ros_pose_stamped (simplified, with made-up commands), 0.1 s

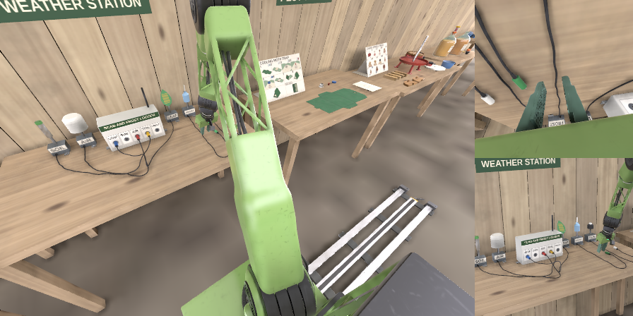R 861 -178 45, 34 4 -94, -11 99 1, 30. Base. Camera 10 151 670, 62 -40 -68, -54 -84 0
pose: {position: {x: 0.8612, y: -0.1777, z: 0.0447}, orientation: {x: -0.056, y: 0.983, z: 0.013, w: 0.173}}
gripper: {position: 0.0299}
base: {forward: 0.0000, left: 0.0000, turn_left: 0.000}

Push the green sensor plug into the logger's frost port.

pose: {position: {x: 0.8612, y: -0.1781, z: 0.0446}, orientation: {x: -0.056, y: 0.983, z: 0.013, w: 0.173}}
base: {forward: 0.0000, left: -0.0232, turn_left: 0.000}
